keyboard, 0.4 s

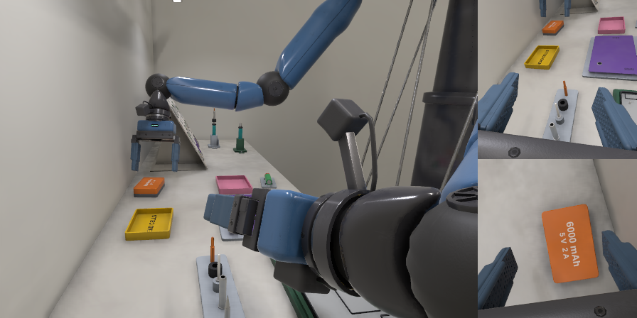R -219 209 741, 1 93 -37, -100 0 -3, 94. L 18 138 299, -46 28 85, 87 33 36, 82. Base. Camera 277, 1 24 97, 100 -3 0

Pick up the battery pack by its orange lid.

L> a2 r3 i15 q5 l6
